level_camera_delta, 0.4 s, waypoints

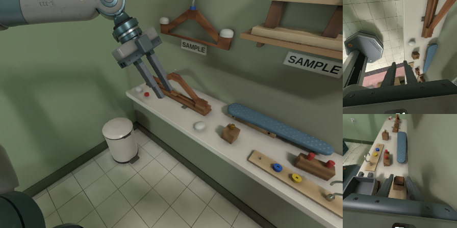R 666 381 228, -51 68 52, 72 1 70, 47. L -23 267 421, 48 86 -16, 63 -21 75, 28. Base. Camera 1323, 0 65 76, 100 0 0

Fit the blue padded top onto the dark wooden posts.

R445471538514505504537 L500501501500500500500 B500500500
